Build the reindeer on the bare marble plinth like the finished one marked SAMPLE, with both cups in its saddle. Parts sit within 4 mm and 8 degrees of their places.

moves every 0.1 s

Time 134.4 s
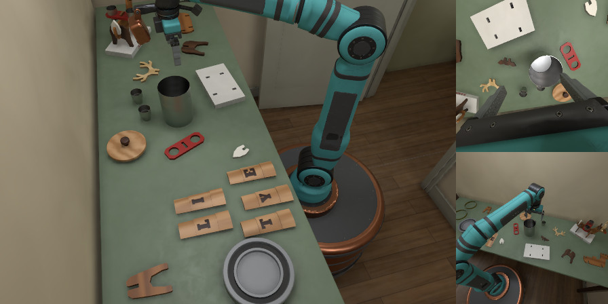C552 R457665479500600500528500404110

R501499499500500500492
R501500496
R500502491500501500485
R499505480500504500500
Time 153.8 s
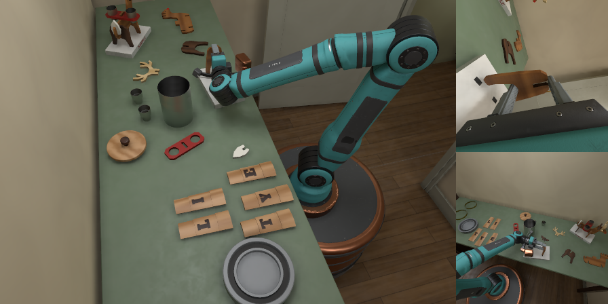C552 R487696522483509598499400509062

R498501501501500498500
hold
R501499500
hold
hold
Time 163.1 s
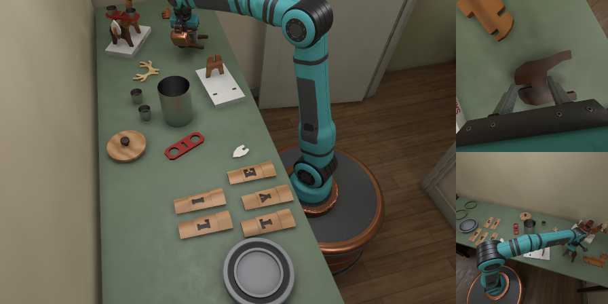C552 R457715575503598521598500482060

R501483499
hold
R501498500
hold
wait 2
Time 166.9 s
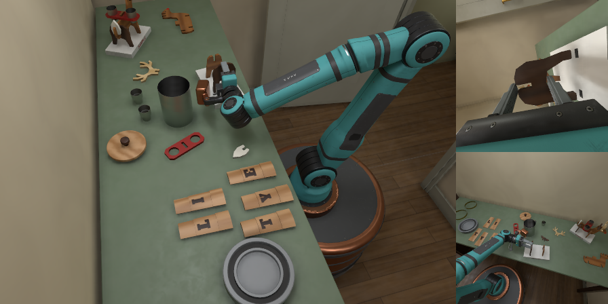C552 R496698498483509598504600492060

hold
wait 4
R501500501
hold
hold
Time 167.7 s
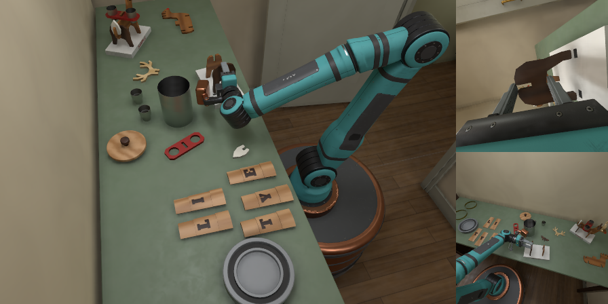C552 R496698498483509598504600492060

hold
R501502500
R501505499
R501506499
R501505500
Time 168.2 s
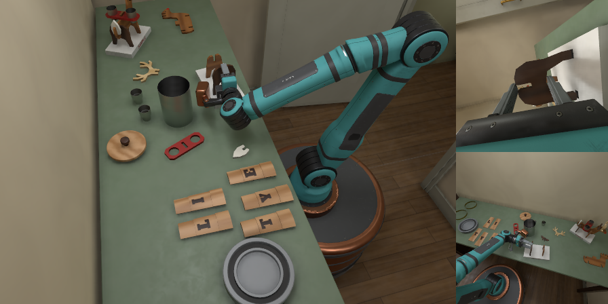C552 R496700498483509598504600492060

R501503501
R501502501
R500501502
R499501503501499500500
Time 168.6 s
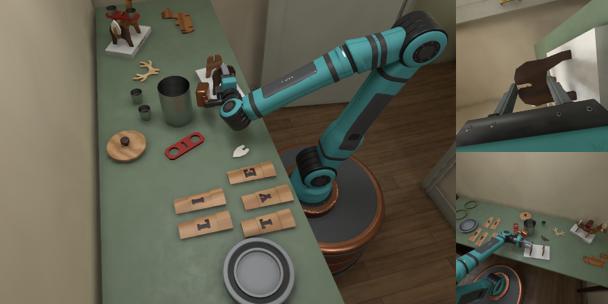C552 R496701498483509598503600492060

R499501504
R501501503502500501500
R502500500504500502500
R503501496506500503500
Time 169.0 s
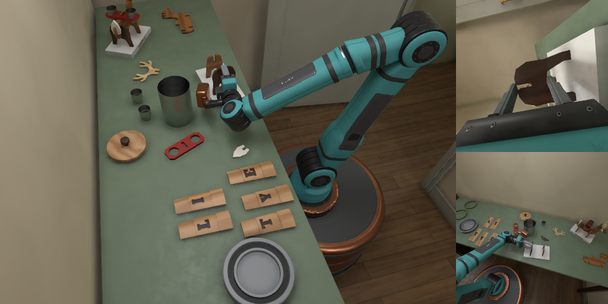C552 R496701499483507598503600493060

R503503494506500503500
R503505495505500503500
R503506497
R502506498501500501500
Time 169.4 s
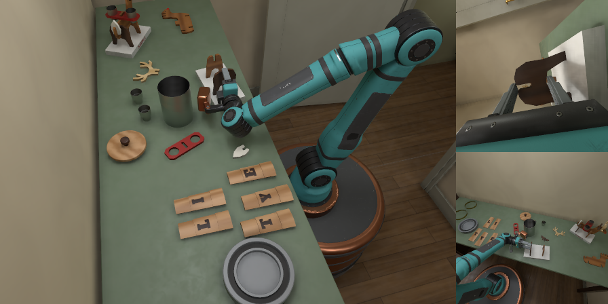C552 R496703497482500598500600500060

hold
R501502499
hold
hold
R501500500499500500511
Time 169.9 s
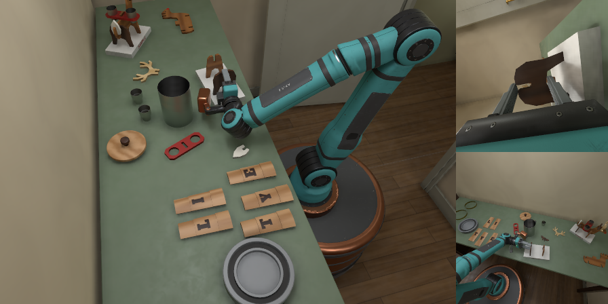C552 R496704497482499598500600501060

hold
hold
hold
hold
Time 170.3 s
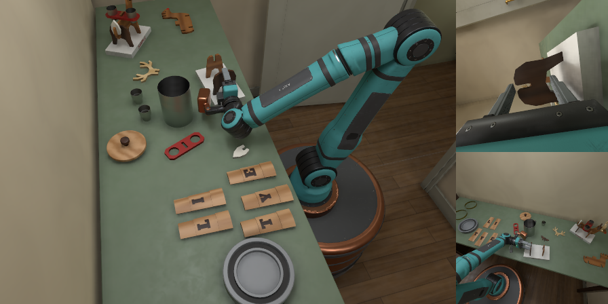C552 R496704497482500598500600500071

hold
R502499495
R503499488
R505496475498497501500
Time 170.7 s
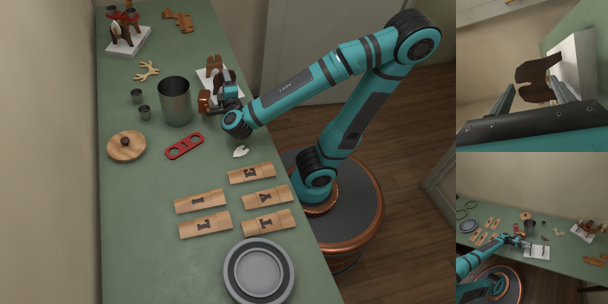C552 R497704494482500598500600500071

R506490467496495504500
R506471470492495509500
R504454481488499514506
R500443501485506516500
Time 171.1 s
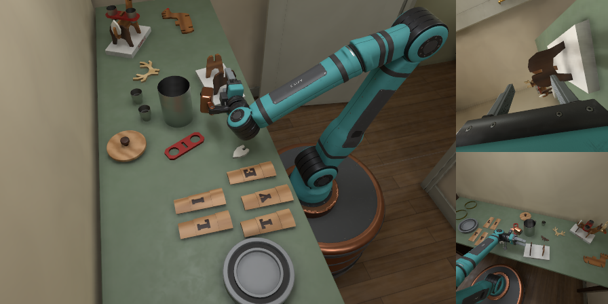C552 R498694485478508597488599489077

R497443519484513514510
R493449536484519512500
R490457545485522510506
R488467551485523508500
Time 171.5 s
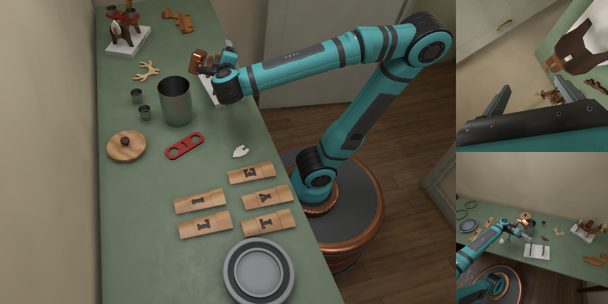C552 R496678495494523597472593476090

R486475554485523507506
R484483557484523506500
R483489559484522506500
R481496561483521506500
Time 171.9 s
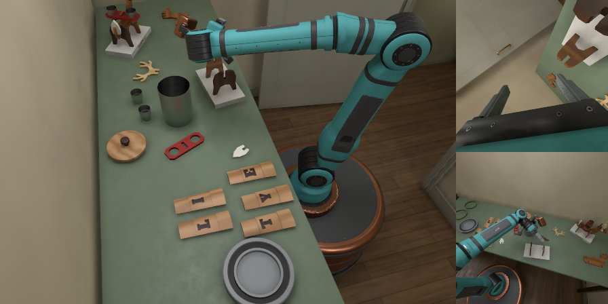C552 R490671517521545587455583468096

R480501562483520507500
R479506562482519508500
R478510562482518508500
R477514561482517509500
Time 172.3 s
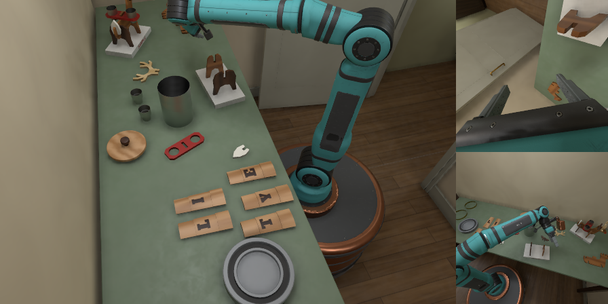C552 R482673539534565568440570463096

R476518561483515509500
R476521560483514510500
R476523560483513510500
R475524559484513511500
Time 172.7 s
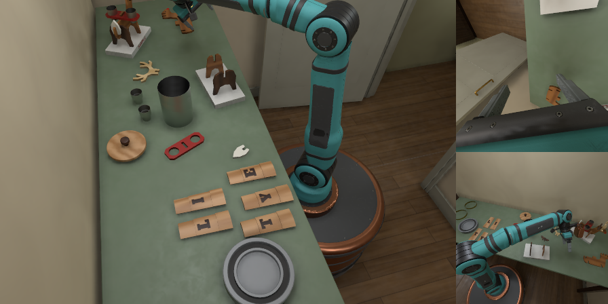C552 R474680558535580548427556461096

R474526559484512512500
R474528558485511512500
R474529559485510513500
R474530559486509513500
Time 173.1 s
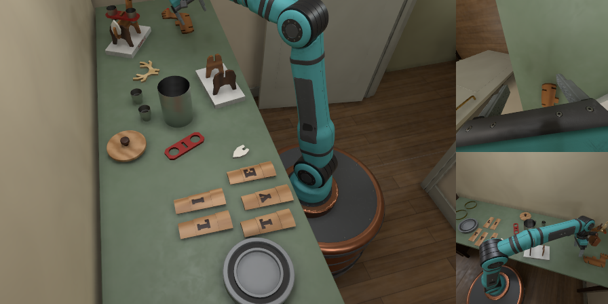C552 R464692582527593524413534464096

R474531560487508513500
R475532560488508512500
R475533560489508512500
R476532560491507512500
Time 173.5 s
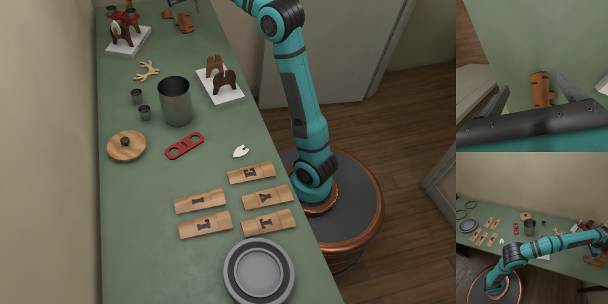C552 R454704603514599507406516469096

R478529559493506512500
R482523553495505510500
R486517545496504508500
R491510532498503506500
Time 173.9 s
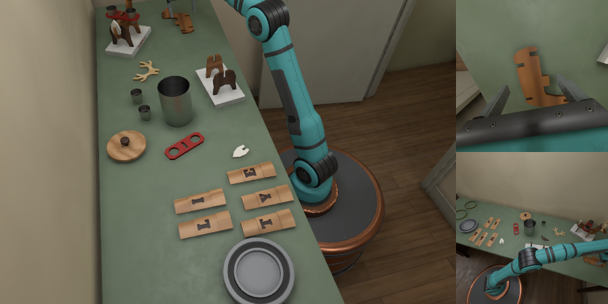C552 R448712622503600500403503474096

R495505521
R498500510
hold
hold
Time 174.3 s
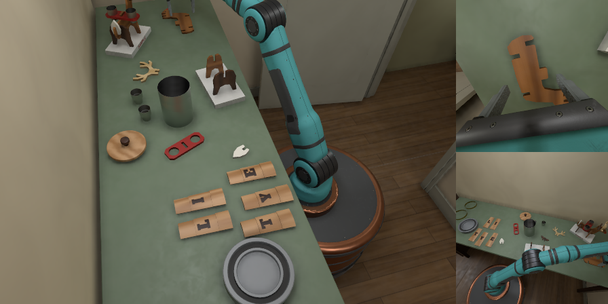C552 R446713626501600500403501475096

R502498499500500501500
hold
hold
R501508500500501500500
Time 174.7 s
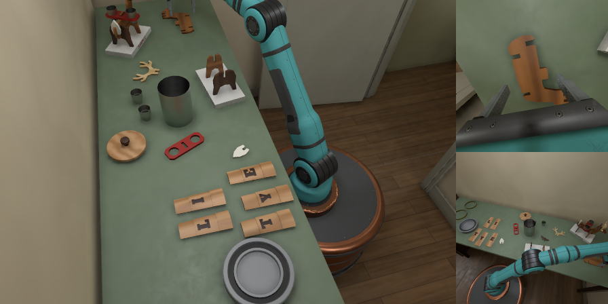C552 R447713626500600500403500475096

R501517501
R501524501500502500500
R501523501
R501519500
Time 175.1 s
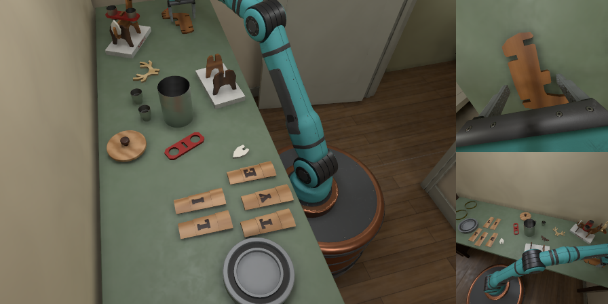C552 R447722626500600500403500477096

R501515499
R501510499
R501505499
R501502500
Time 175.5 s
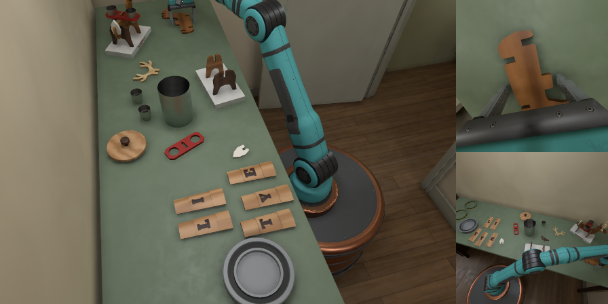C552 R446725626500600500403500477096

hold
hold
R501499499501500500460
R501498499501500500460
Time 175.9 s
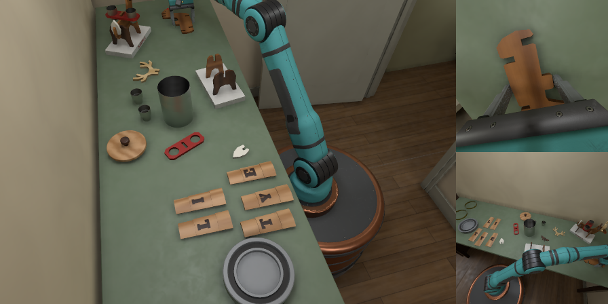C552 R446726626500600500403500477084

R501498499500500500460
R501498499500500500490
R502496499500500500490
R502492499500500501490
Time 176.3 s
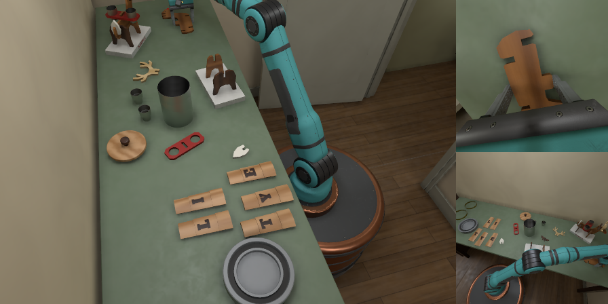C552 R446726626501600500403501477079

R501486499
R501478500
R501472500
R501468500
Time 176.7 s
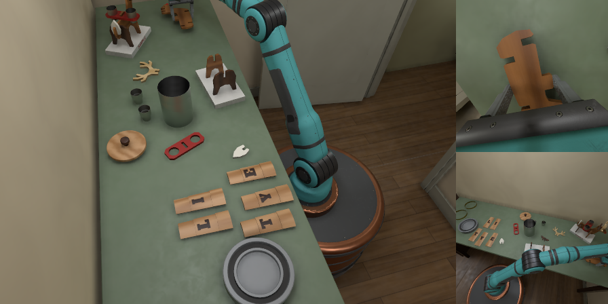C552 R447719626500600500403500477079

R501473499
R501483499
hold
hold
hold
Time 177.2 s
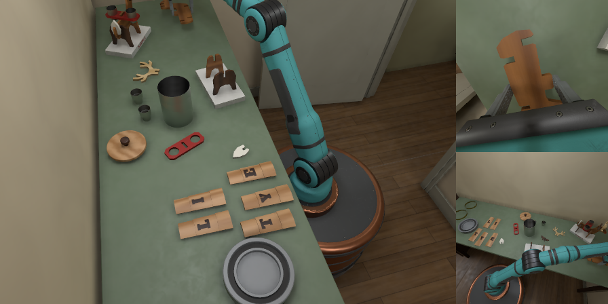C552 R447713626500600500403500477079

hold
hold
R501497499
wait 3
R502492498
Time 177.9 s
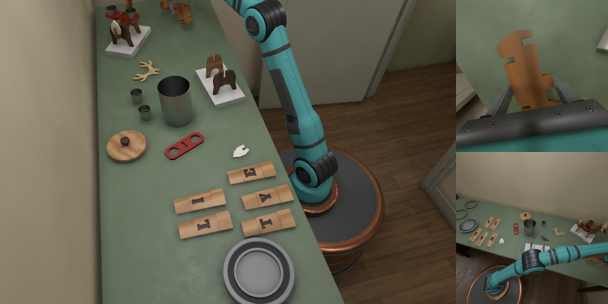C552 R446713626500600500403500477079

R503486494500500502500
R507477483499499505500
R512473469497499509500
R518470453495499514500
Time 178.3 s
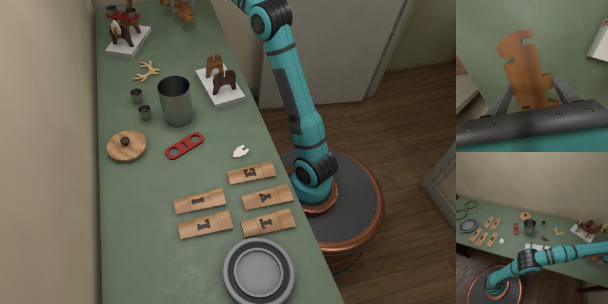C552 R449706619493600498403493476079

R522470442494499518500
R525471436493498521500
R526473435493498523500
R526475436492498524500
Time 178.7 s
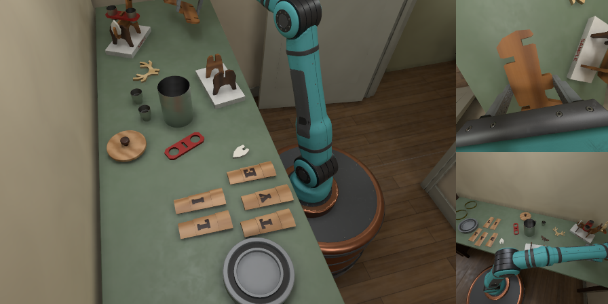C552 R457697597468594490409467476079

R526476437492498525500
R525477437491498526500
R525478438491498526500
R525478439491498526500
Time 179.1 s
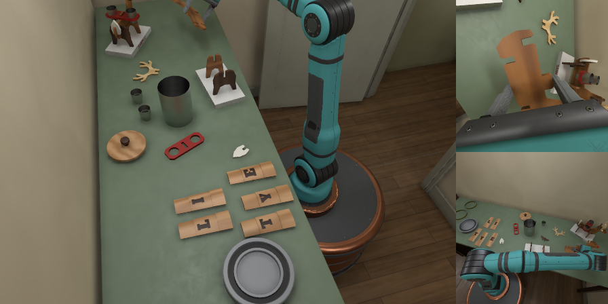C552 R465689575442579480424438479079

R526478439491498526500
R526479439491498526500
R527480439491497526500
R527481438491497526500
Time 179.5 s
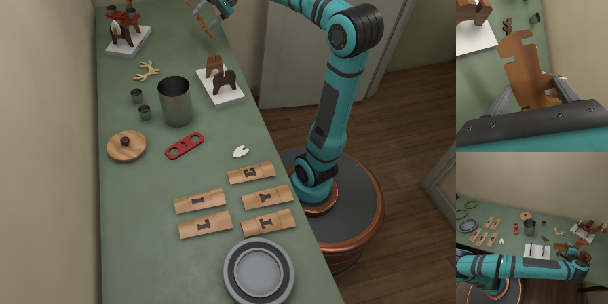C552 R473683556423558472445418484079

R528482437492497526500
R529484434492498525500
R530487433492498524500
R530493432492498523500
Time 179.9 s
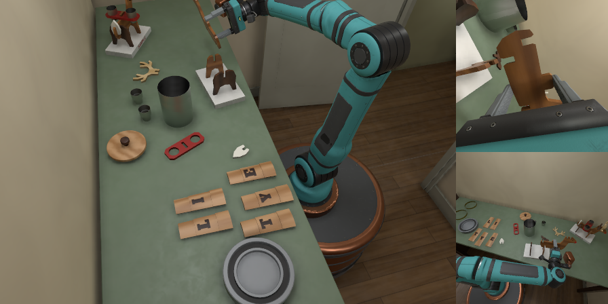C552 R484677531409525466476403493079

R528500434493497521500
R522509443494498517500
R515517455496498513500
R507518471497499508500
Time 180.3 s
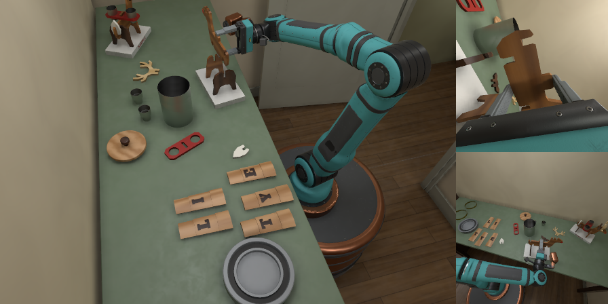C552 R490681511407504463497400499079

R503516484498499505500
R501509494
hold
hold
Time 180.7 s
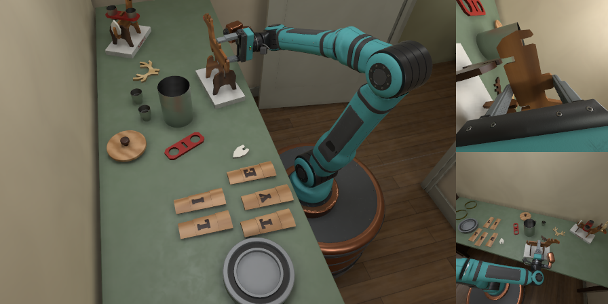C552 R490685509407500462499400500079

hold
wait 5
R501501500
R501503500
R501505500
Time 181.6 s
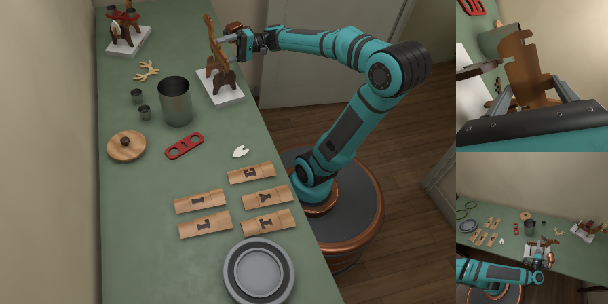C552 R490685509407501463499400500079

R501505500
R501506500
R501507500
R502509500
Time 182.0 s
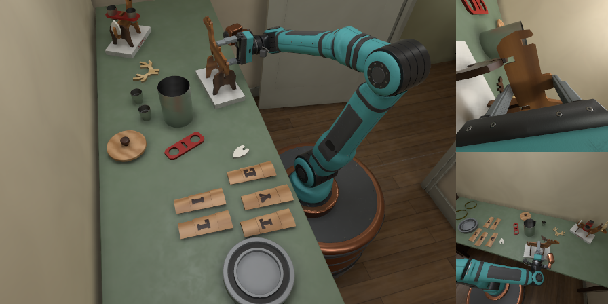C552 R490688509407500463500400500079

R502512500
R502514500
R501514500
R501514500
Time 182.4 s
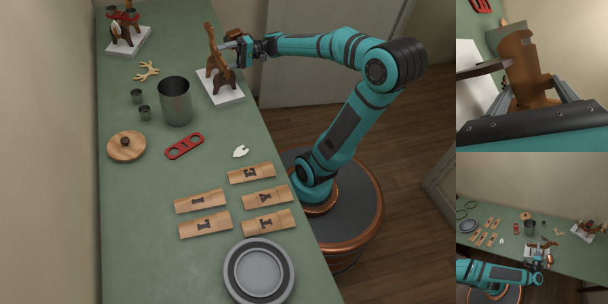C552 R490693509407500463500400500079

R501514500
R501515500
R501514500
R501511500
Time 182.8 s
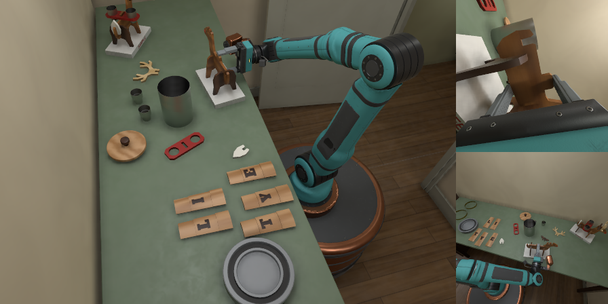C552 R490698509407500463500400500079

R501507500
hold
hold
hold
R502500499500500500511
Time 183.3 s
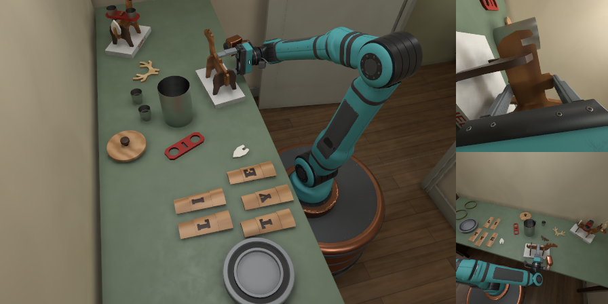C552 R490700509407500462500400500079

hold
hold
R501499500
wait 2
R506499502
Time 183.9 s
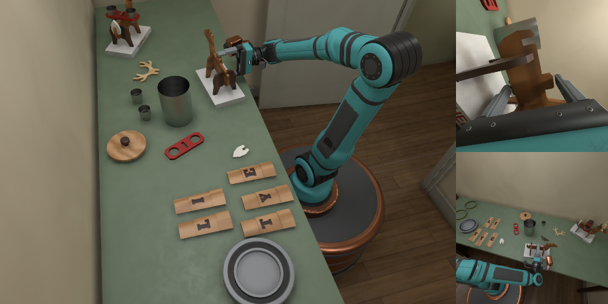C552 R490700509407501462499400500090

R513498505501500500500
R524494509505502500500
R531486511511503500500
R528472507520502500500
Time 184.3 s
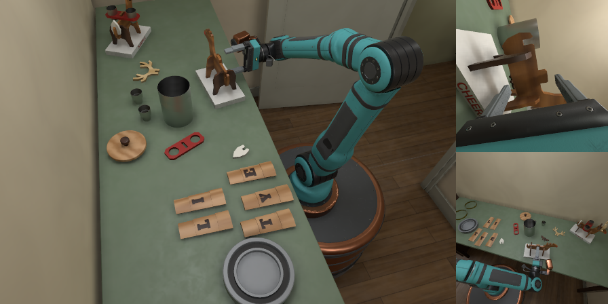C552 R499698512406504465499400492090

R518458500527498500495
R504450493532493499500
R494450490533489499489
R486454489532487498500
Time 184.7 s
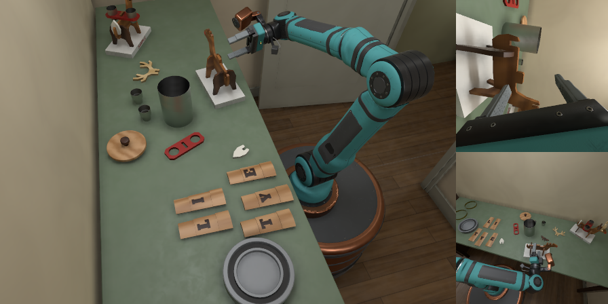C552 R500682510410519461500410455090

R481457489531485498484
R476461489531483498500
R472466490530481499495
R467472491529480499500
